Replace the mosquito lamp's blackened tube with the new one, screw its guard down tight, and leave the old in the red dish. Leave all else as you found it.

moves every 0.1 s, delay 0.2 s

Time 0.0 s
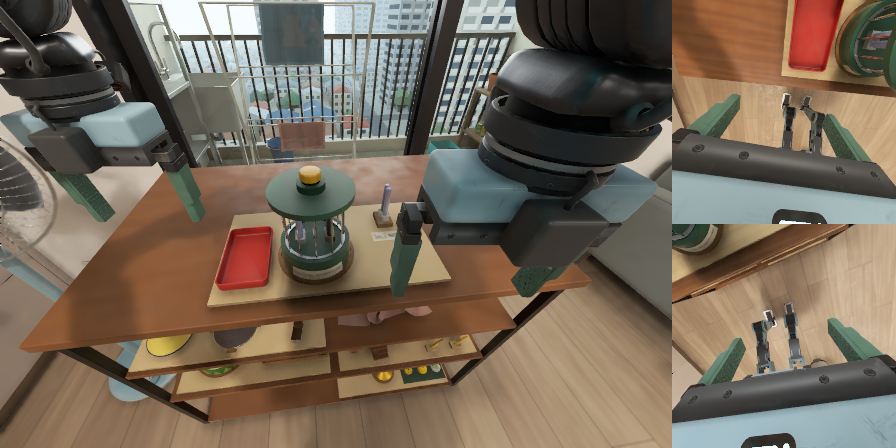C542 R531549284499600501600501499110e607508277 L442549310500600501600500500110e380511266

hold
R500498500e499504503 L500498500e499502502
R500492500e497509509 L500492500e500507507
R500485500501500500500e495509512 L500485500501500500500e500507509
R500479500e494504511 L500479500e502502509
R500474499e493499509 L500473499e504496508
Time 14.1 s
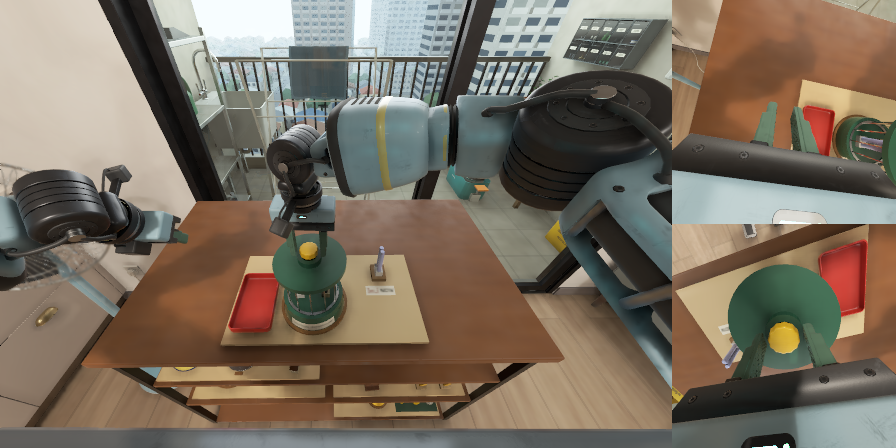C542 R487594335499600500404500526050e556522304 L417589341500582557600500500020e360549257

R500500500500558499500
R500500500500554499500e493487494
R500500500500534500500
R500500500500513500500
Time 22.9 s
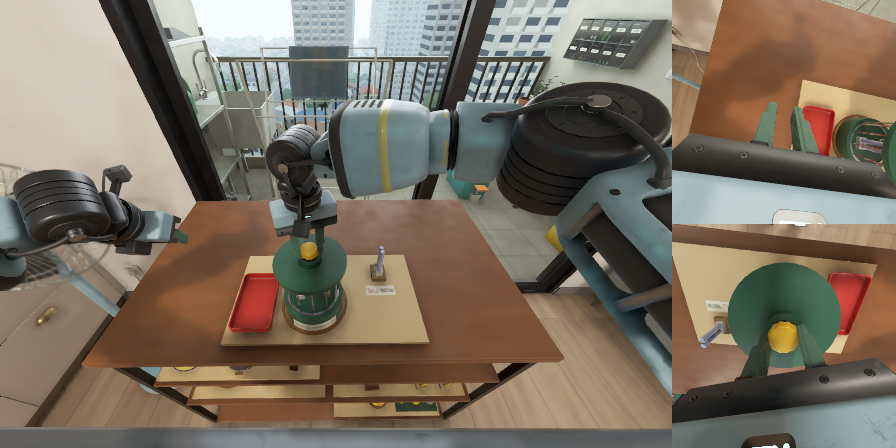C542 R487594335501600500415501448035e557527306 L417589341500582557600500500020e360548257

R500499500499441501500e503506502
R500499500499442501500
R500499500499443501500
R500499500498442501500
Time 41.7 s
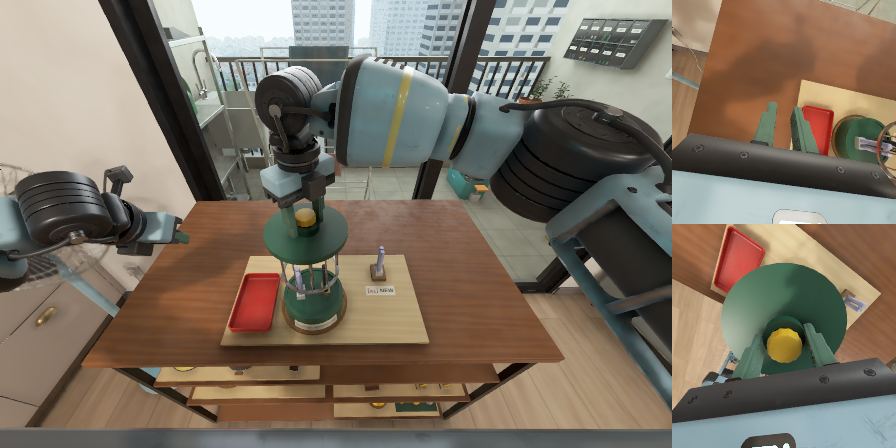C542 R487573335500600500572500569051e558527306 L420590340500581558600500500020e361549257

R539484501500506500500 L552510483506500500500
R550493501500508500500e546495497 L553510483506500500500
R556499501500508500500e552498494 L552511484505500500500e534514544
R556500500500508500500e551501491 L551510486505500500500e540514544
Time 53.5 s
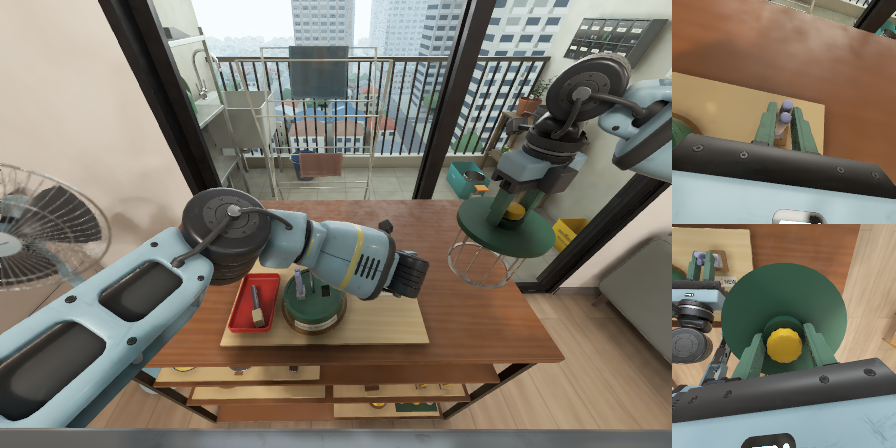C542 R581572335500600500597500525051e628533277 L533624359499564577600500501019e466553304

hold
hold
L500495499
L500484499
L497474498
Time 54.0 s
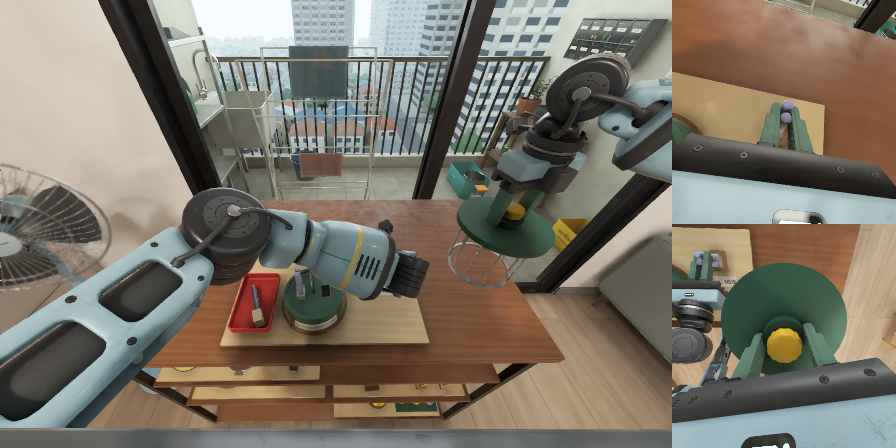C542 R581572335500600500597500525051e628534277 L533624358499564577600500501011e466552304

L493469495500499500500
L485471489500497500500
L474478481500494500500
L465484476500493500500
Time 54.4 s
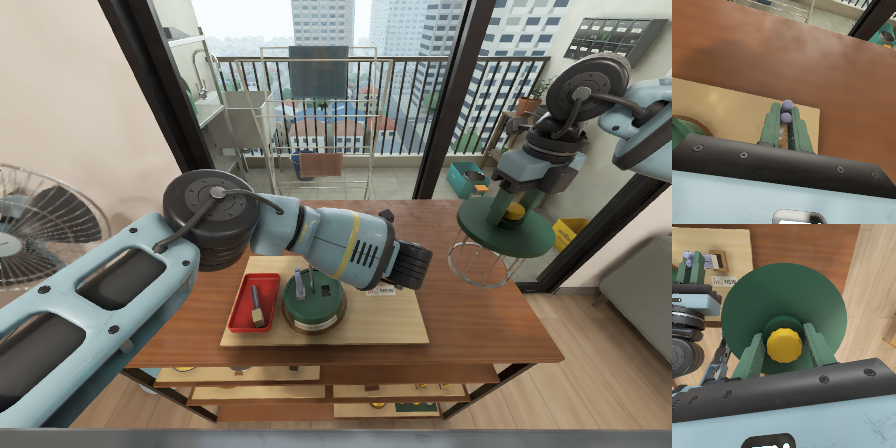C542 R581572335500600500597500525051e628533276 L531613357498564577600500502011e461543305

L461486473500494500500
L459489474500494500500
L456494476500495500500
L457499480
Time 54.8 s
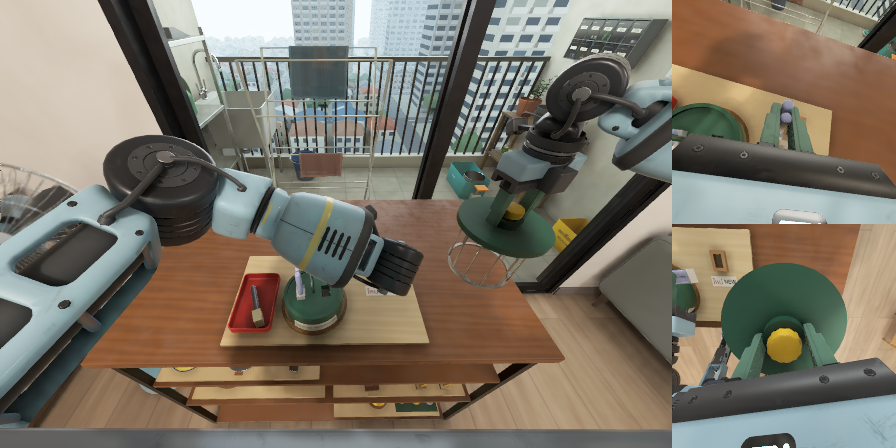C542 R581572335500600500597500525051e628533276 L516605346492564576599500511011e449535307

L460502484
L470507489
L482514493
L492514497
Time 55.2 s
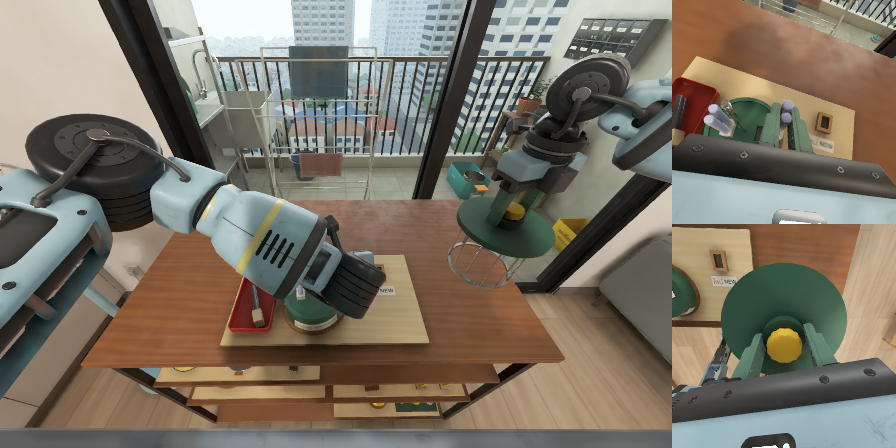C542 R581572335500600500597500525051e628534277 L499605339490564576599499514011e436533307

hold
L500501500
hold
hold
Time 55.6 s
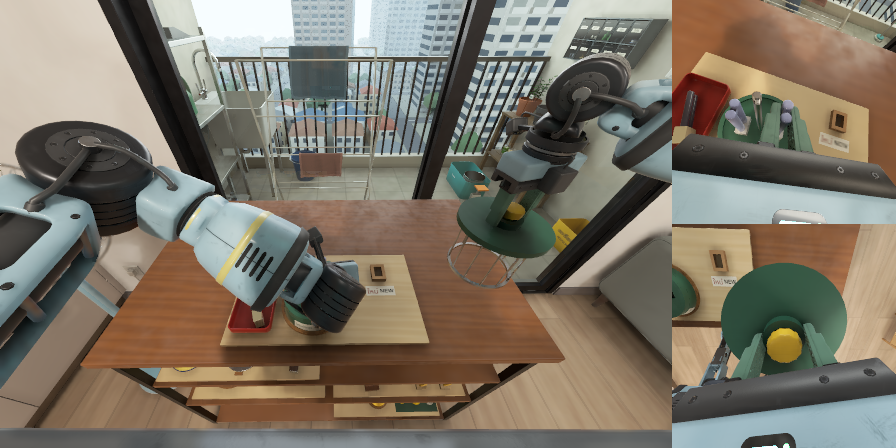C542 R581572335500600500597500525051e628533276 L495609337489564576599500514011e435535308

L501501499
L501503499
L501505499500500501500
L501505499
L500505500
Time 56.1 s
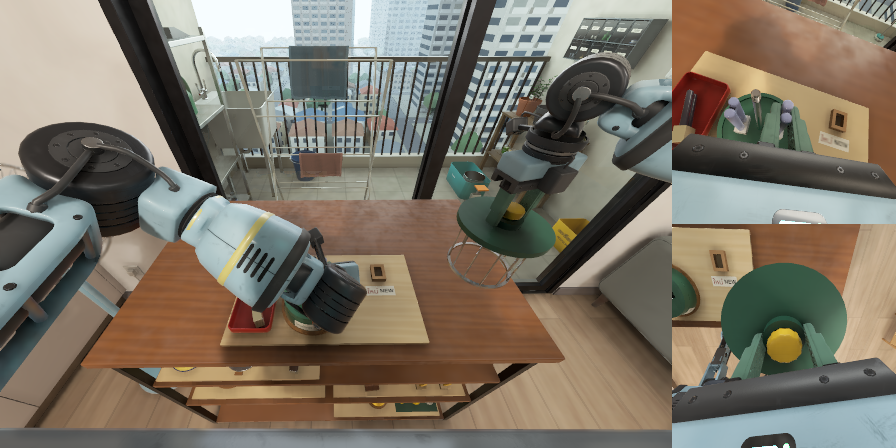C542 R581572335500600500597500525051e628533276 L496610337489564576599500514011e436536308

L500506500
L500506500
L500506500
L500505500
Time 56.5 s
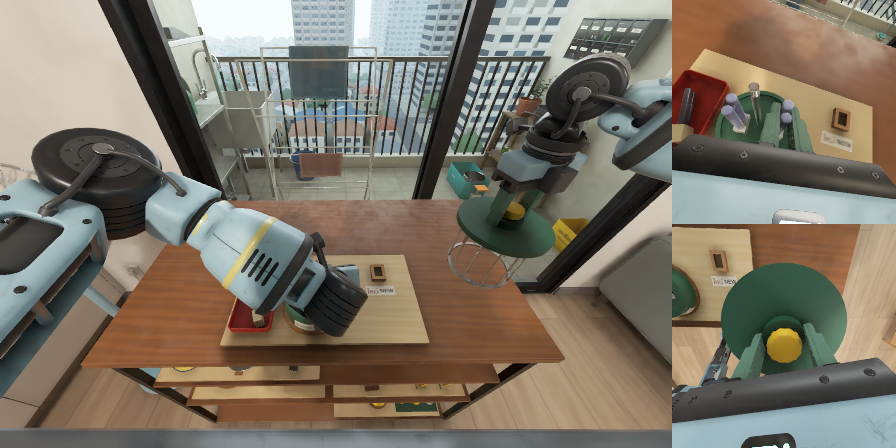C542 R581572335500600500597500525051e628533277 L496613337489564576599501514011e437537308

L500505499
L500505499
L500506500
L500504500499500500500
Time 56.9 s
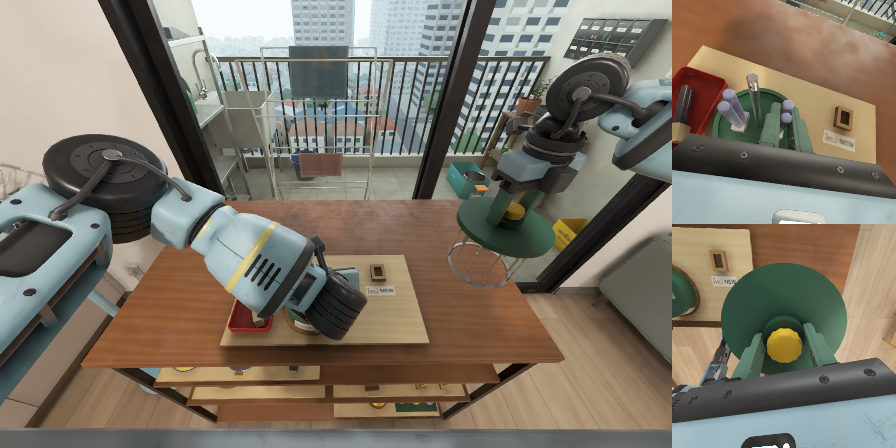C542 R581572335500600500597500525051e628533276 L496615337489564576599500514011e437539308

hold
L500500500
hold
R500498500
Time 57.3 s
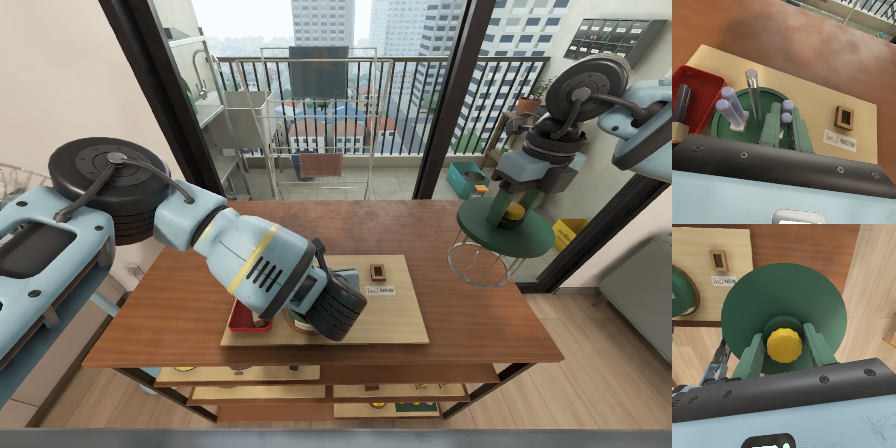C542 R581572335500600500597500525051e628534277 L496616337489564576599500514011e437539308

hold
hold
hold
L500500499500500500510
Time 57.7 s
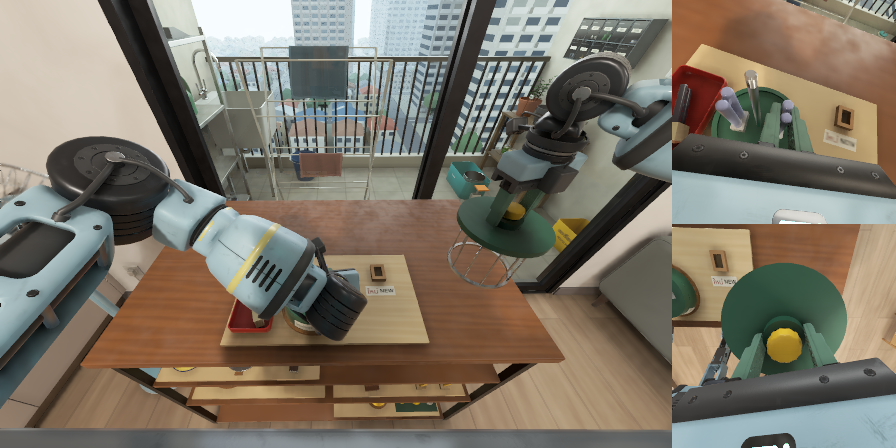C542 R581572335500600500597500525051e628533277 L496615337489564576599501514011e437539308

L500500499500500500509
hold
hold
R491497500500499500500 L500495495
R475493499500496500500 L502486484
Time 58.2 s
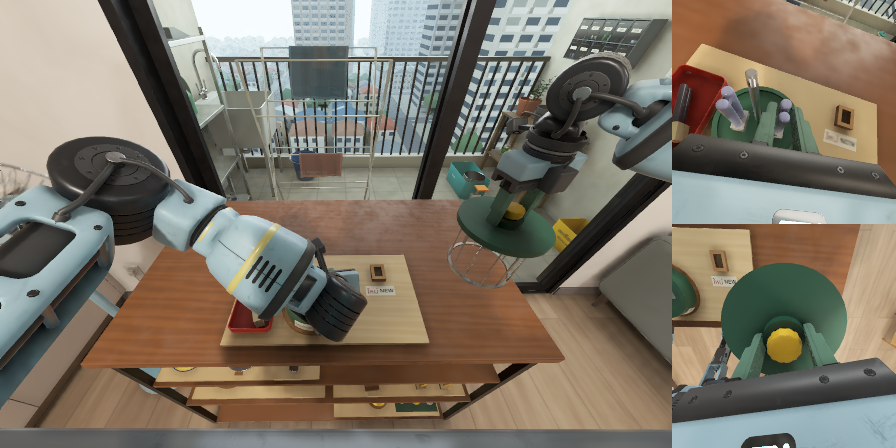C542 R581572335500600500597500525051e628533277 L496616337489564576599501514020e437539308

R459489499500493500500 L501480477
R451487499500493500500 L497478475
R448487500500492500500 L485481479499502499500
R447486500500492500500e468487523 L471485487498504499500
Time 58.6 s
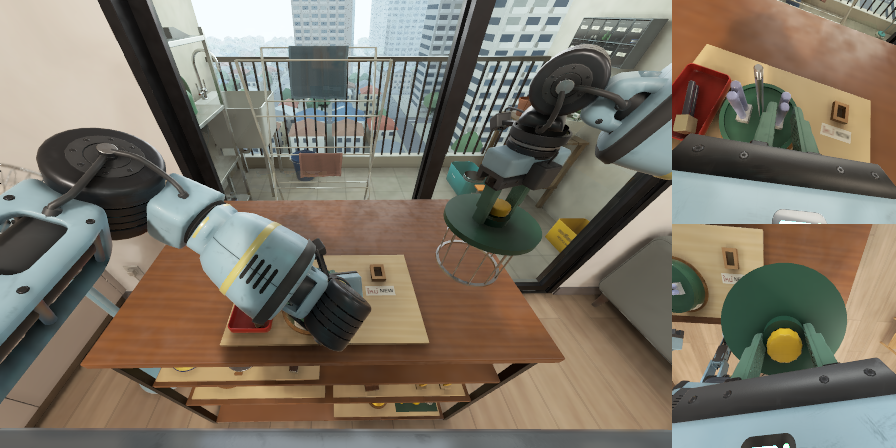C542 R571570335500600500595500531051e623532281 L496610331489564576599501514020e437536308

R447486499500492500500e465485522 L459490493497504500500
R447486499500492500500e463486520 L453492495497505500500
R448489499500492500500e461489519 L450493497497505499500
R447488499500492500500e459490517 L449492499497505499500
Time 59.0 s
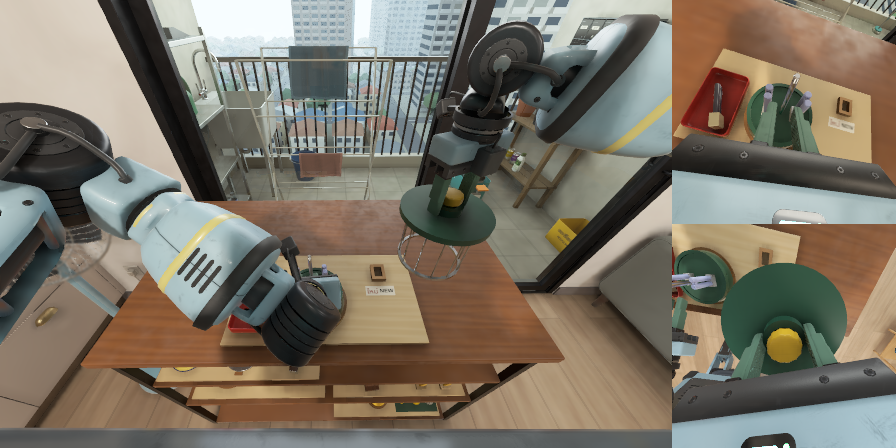C542 R545563335500600500590500543051e605525294 L483603324494567574600500508020e418528304

R447492499500492500500e457492516 L451493502496504500500
R447494500500491500500e455493513 L452491506495503500500e431505458
R447496500501491501500 L452490510495502500500e431518451
R445497499501492501500 L451489514495501500500e443516449
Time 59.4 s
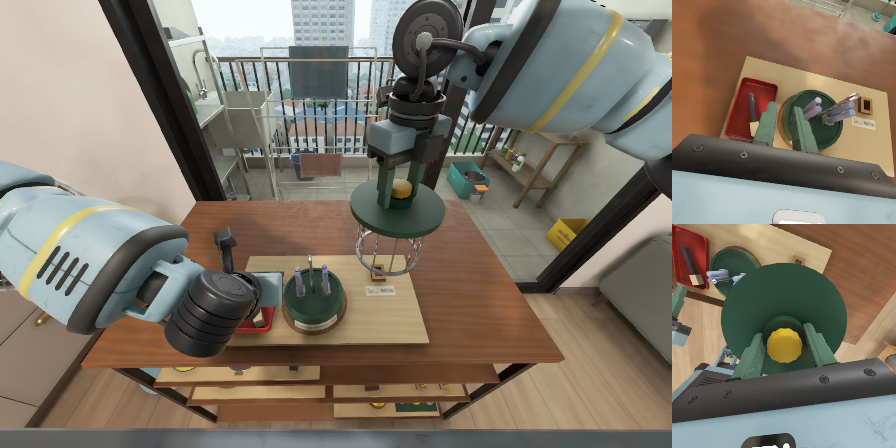C542 R522559334501600500584500554051e586521301 L461600325499570571600500501020e389525289

R446501499500492500500 L452490517494500500500e455515452
R450503500500492500500 L454489518494500500500e467512457
R459510500500493500500 L454489518494500500500
R471522499500496500500 L456488518494500500500
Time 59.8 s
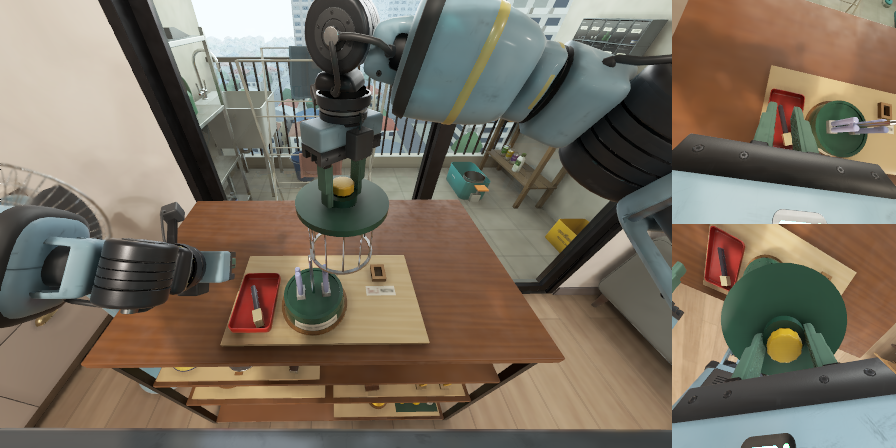C542 R499559334500600500577500564051e565520304 L440595331500576565600500500020e368531268

R484536500500498501500 L462492515495500500500
R494543501 L472493512496500500500
R500545500 L483496507
R501542499 L493498503
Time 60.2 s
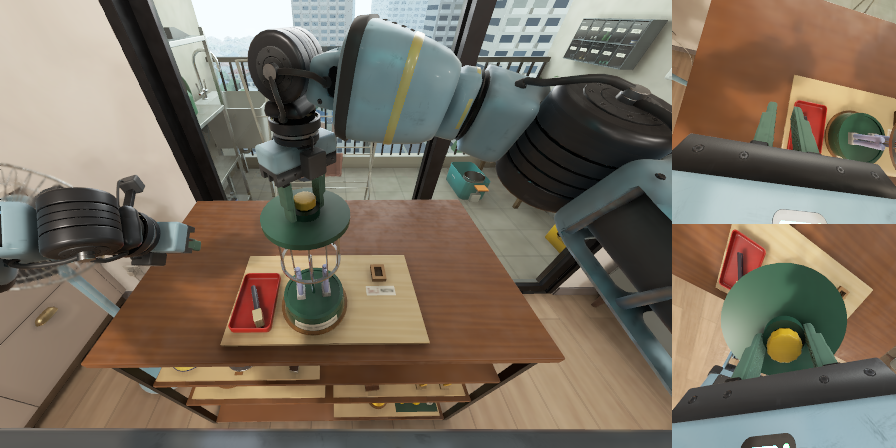C542 R487571334500600500573500569051e558528306 L421591339501581559600499500020e362534257

R501536499
R500527500
R500518500
hold
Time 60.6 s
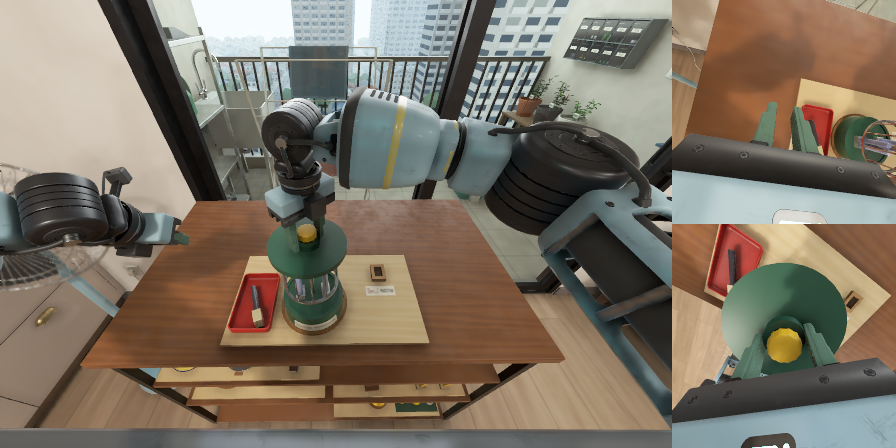C542 R487588334500600500573500569051e559536307 L418590340501582557600499500020e361534256

hold
hold
hold
R501501500
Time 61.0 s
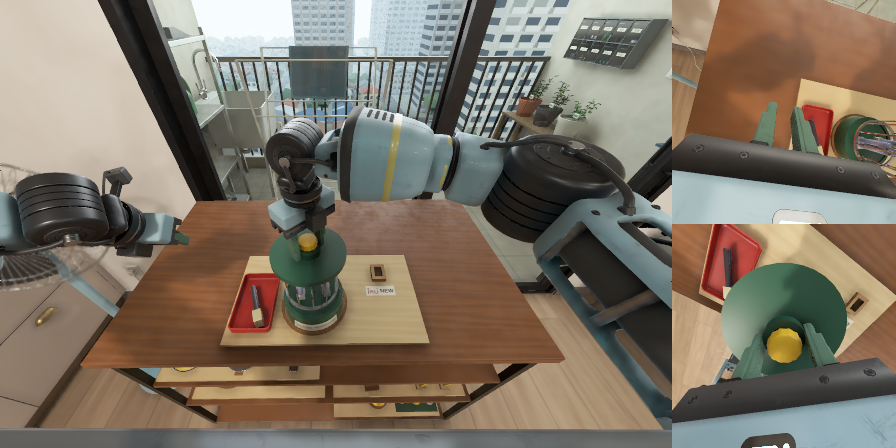C542 R487592334500600500573500569051e559537308 L418590340500582557600499500020e361534256

R501502500
R500506500
R500509500
R500507500
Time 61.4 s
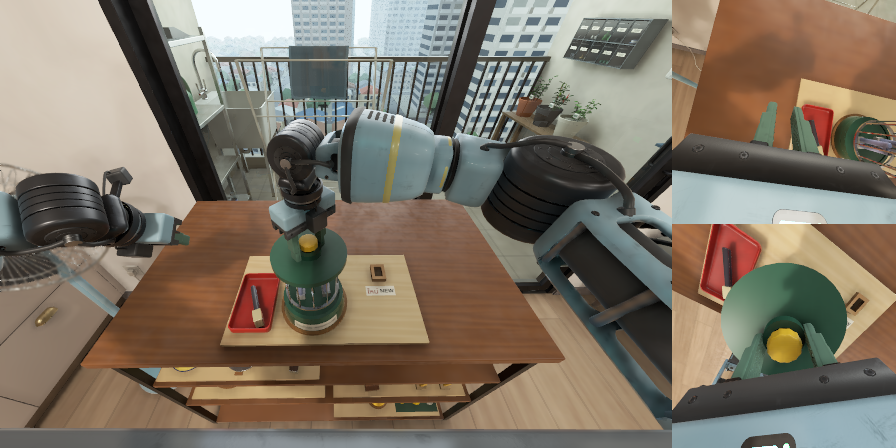C542 R487593334500600500573500569051e559538308 L418590340500582557600500500020e361534256

R500502500
hold
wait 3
R500501500
R500503500
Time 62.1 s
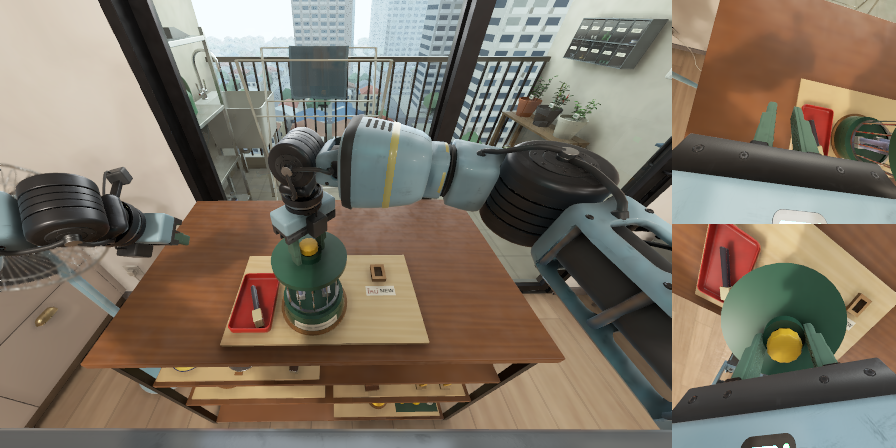C542 R487595334500600500573500569051e560539308 L418590340500582557600500500020e361534256

R500505500
R500505500
R500505499
R500504499
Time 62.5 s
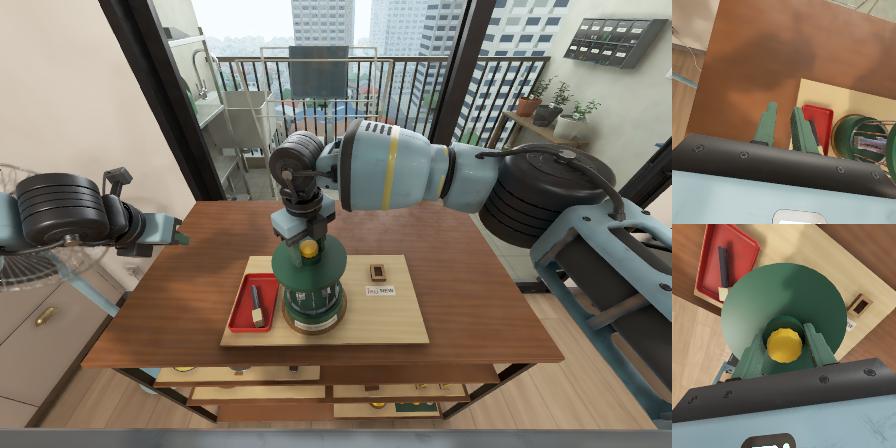C542 R487597335500600500573500569051e560540308 L418590340500582557600500500020e361534256

R500503500
hold
hold
R500501500500500500511
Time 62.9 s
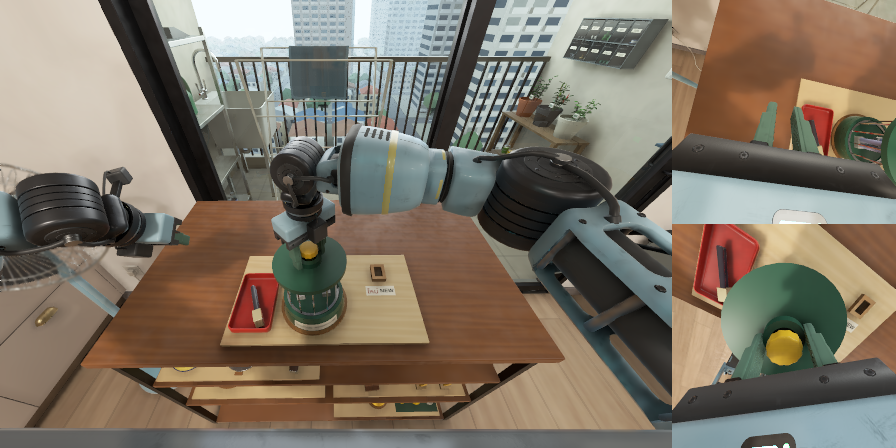C542 R487599334500600500573500569051e560541308 L418590340500582557600500500020e361534256

hold
hold
hold
R500499500
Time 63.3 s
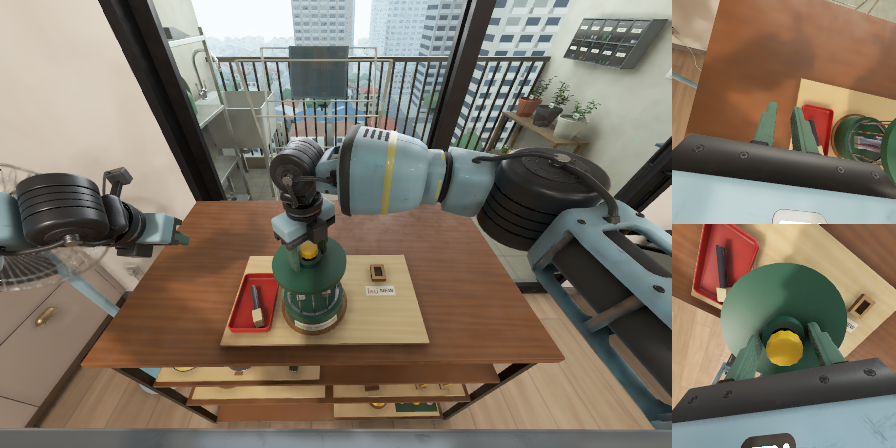C542 R487599334500600500573500569062e559541308 L418590340500582557600500500020e361534256

R500494500
R500489500
R500487500
R500489500
R500494500
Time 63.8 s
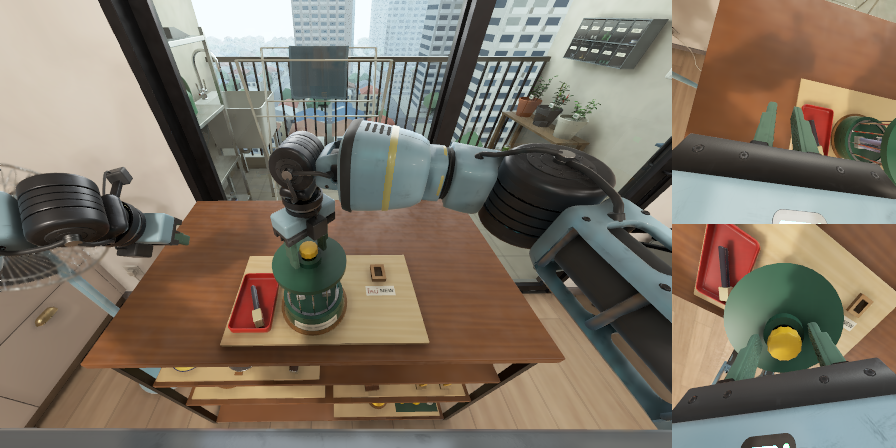C542 R487595334500600500573500569062e559539308 L418590340500582557600500500020e361534256

R500498500
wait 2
R500500500500500500460
R500500500500500500460
R500500500500500500460
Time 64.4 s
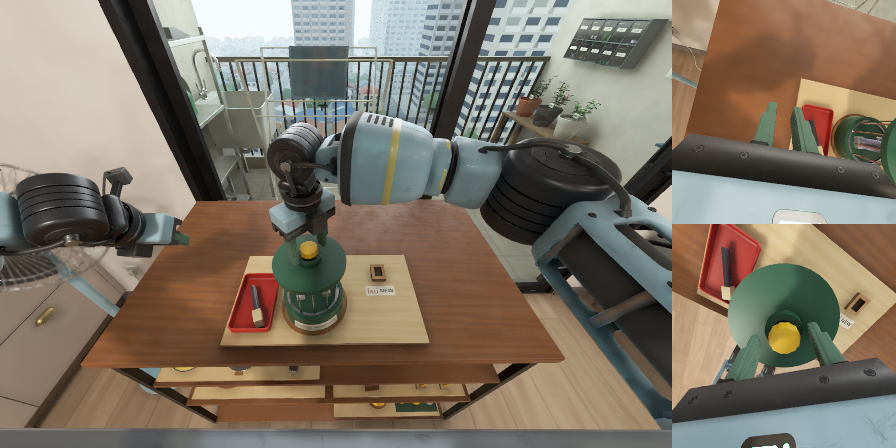C542 R487593334500600500573500569062e559539308 L418590340500582557600500500020e361534256

R500500500500500500460
R500500499500500500463
hold
R500500500500504500500
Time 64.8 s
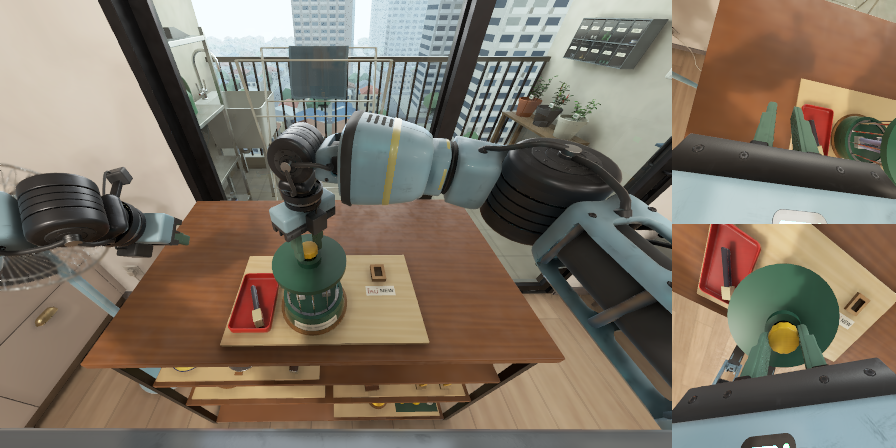C542 R487593334500600500573500568036e560539308 L418590340500582557600500500020e361534256

R500500500500524500500
R500500500500546500500e499494499
R500500500500556499500
R500500500500557499500
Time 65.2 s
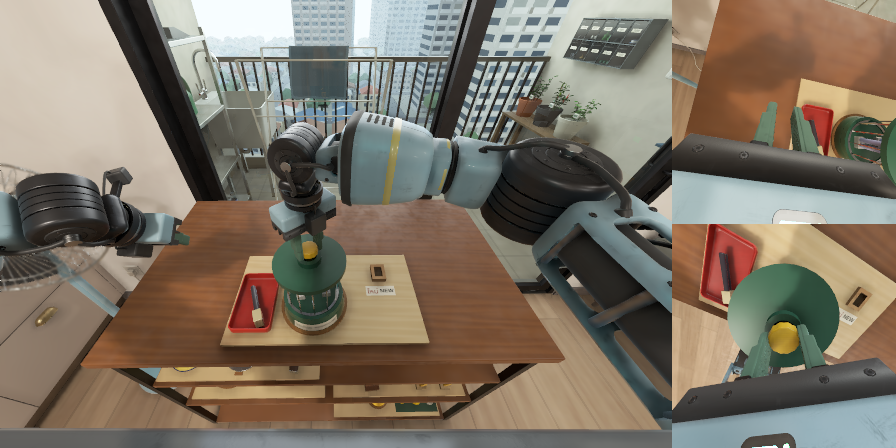C542 R487593334500600500587500548036e560538308 L418590340500582557600500500020e361534256

R500500500500558499500
R500500500500559499500
R500500499500558499500
R500500499500559499500
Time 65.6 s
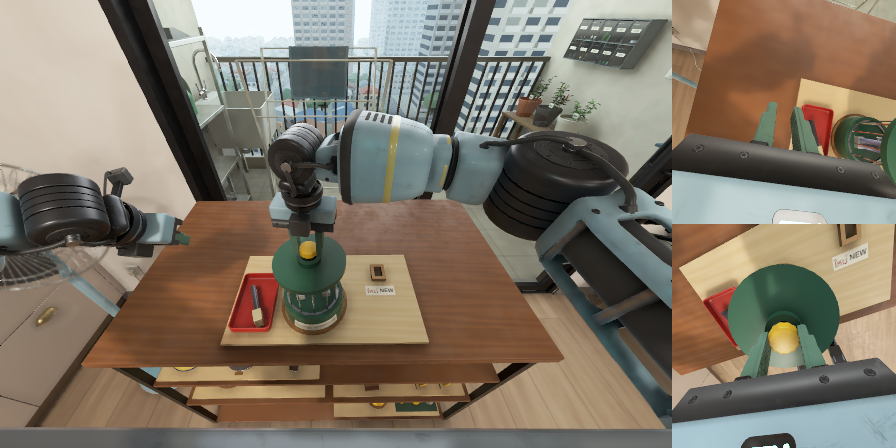C542 R487594335500600500594501465036e559536308 L418590340500582557600500500020e361534257

R500500500499558499500e498492499
R500500500499558499500
R500501499499558499500
R500501500499558499500
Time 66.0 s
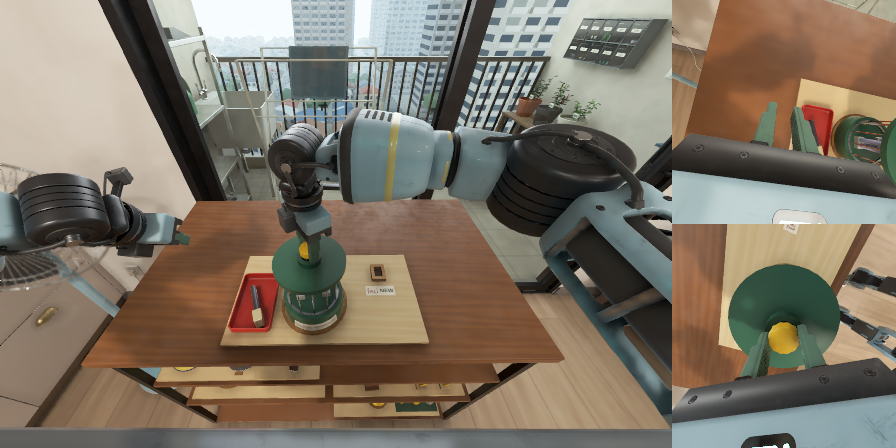C542 R487593335499600501533501406036e559533307 L418590340500582557600500500020e361534256

R500501500499558499500
R500501500499558500500
R500501500500558500500
R500501500500558500500
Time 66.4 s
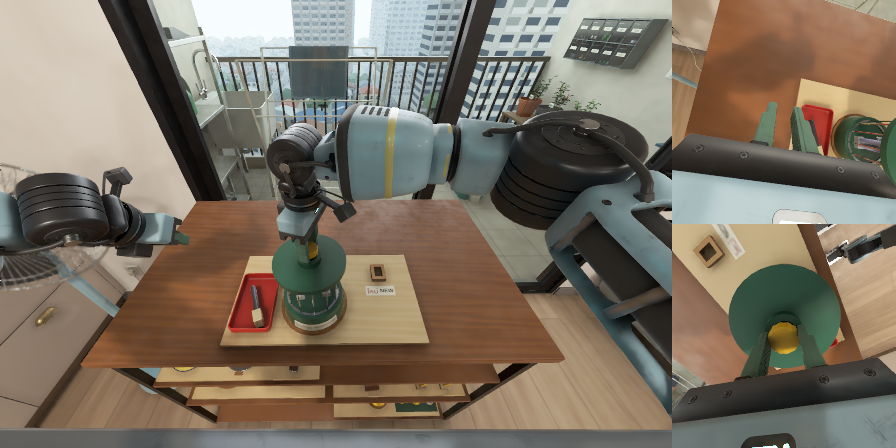C542 R487593335500600501450501414036e559531307 L418590340500582557600500500020e361534256

R500501500500558500500e498491498
R500501500500558500500
R501501500500558500500
R501501500500558500500
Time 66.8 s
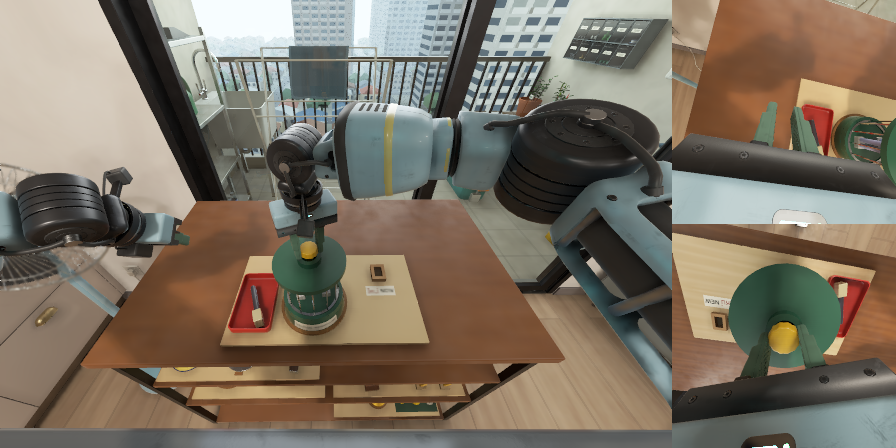C542 R487593334500600500401500483036e558527306 L418590340500582557600500500020e361534256

R501501500500559500500
R501501500500559499500
R501501500500559499500
R501501500500555500500
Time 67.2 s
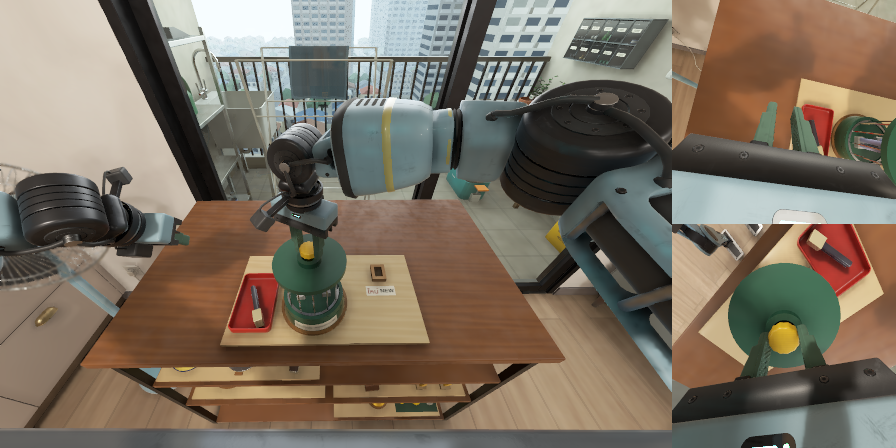C542 R487593334500600500424500565036e557524305 L418590340500582557600499500020e362534256

R501501500500533499500
R501501500500512499500
hold
hold
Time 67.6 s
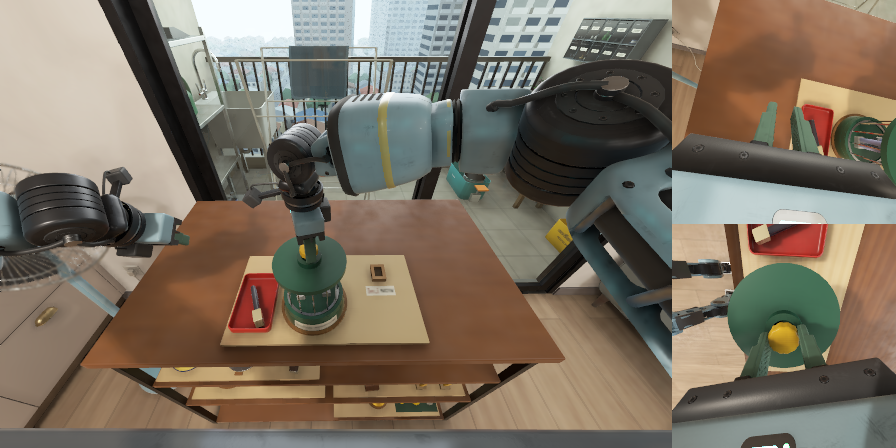C542 R487593334500600500476500597036e556521304 L418590340500582557600499500020e362534256

R500500500500500500500
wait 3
R500500500500500500514
hold
hold
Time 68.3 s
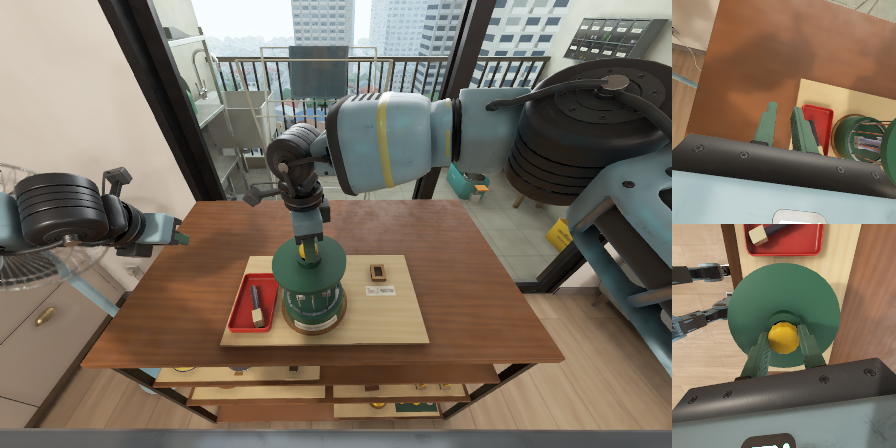C542 R487593334500600500477500597036e556521304 L418590340500582557600499500020e361534256

hold
R500500500500498500500
R500500500500481500500
R501501500500459500500
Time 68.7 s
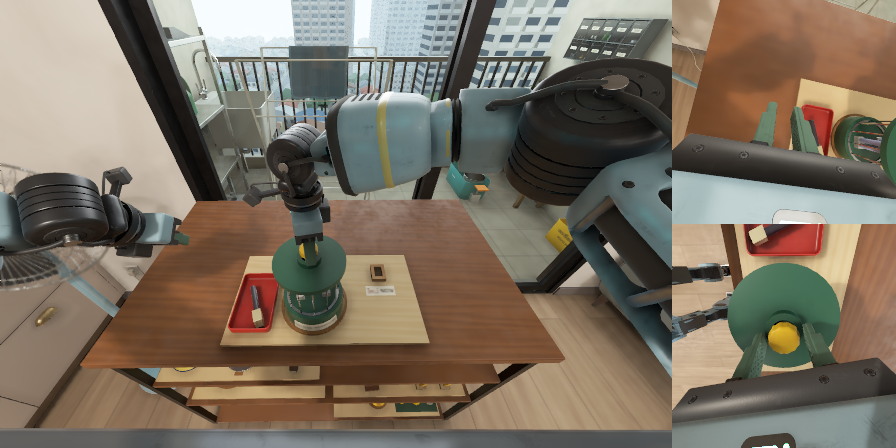C542 R487593334500600500476500597050e556521304 L418590340500582557600499500020e361534256

R501501500500447500500
R500500500500443500500
R500500500500442500500
R500500500500441500500
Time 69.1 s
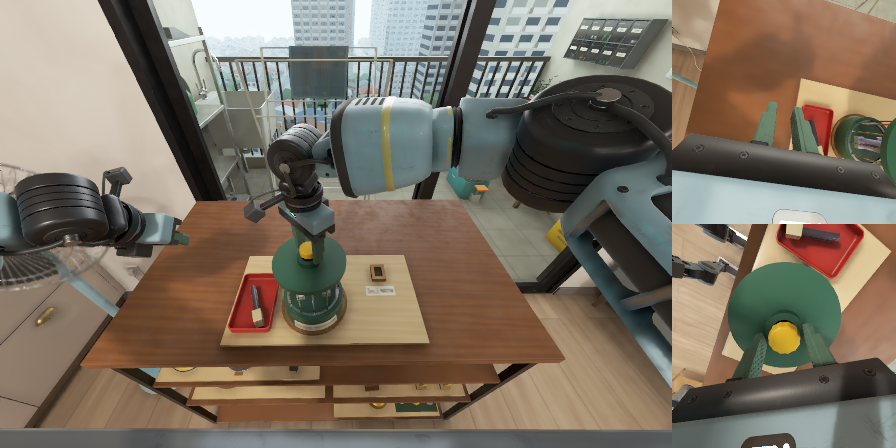C542 R487593334500600500419500558050e557525305 L418590340500582557600500500020e361534256

R500500500500442500500
R500500500499442500500
R500500500499442500500
R499500500500442501500e501504501
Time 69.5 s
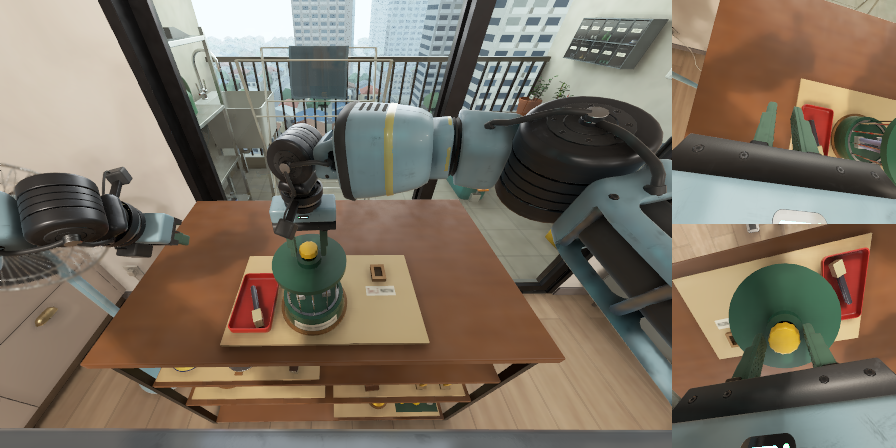C542 R488593334500600500403500474050e558529306 L418590340500582557600500500020e361534256

R500501500500442501500
R500500500500442500500
R500500500500442500500
R500500500500442501500
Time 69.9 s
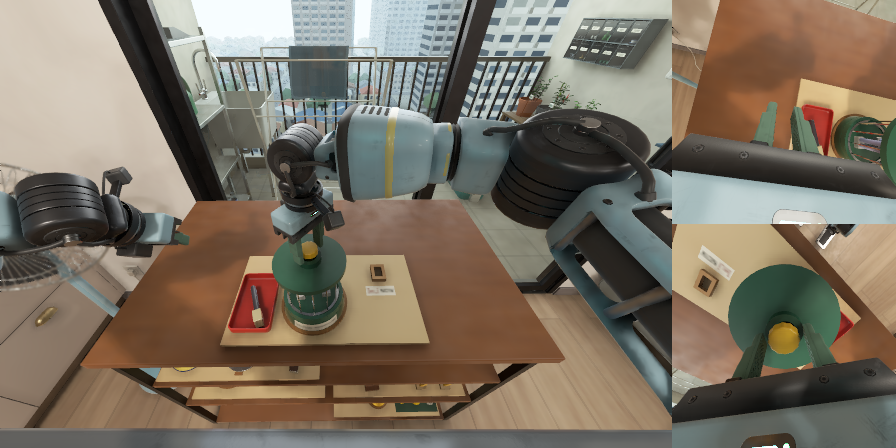C542 R487594334500600500457500410050e559532307 L418590340500582557600499500020e361534256

R500501500500442501500
R500500500500442500500
R500500500500442500500
R499500500500442500500
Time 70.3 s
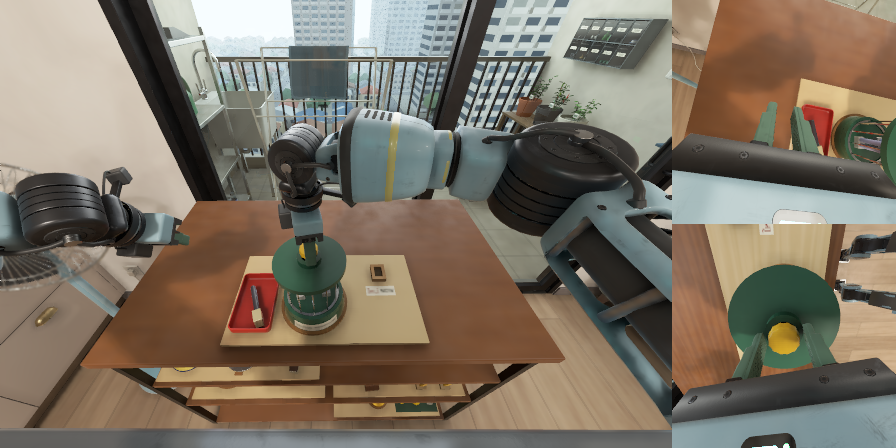C542 R487594334500600500542500409050e559535307 L418590340500582557600500500020e361534256

R500500500500442500500e500501500
R500500500500442500500
R500500500500442500500
R500500500499442500500
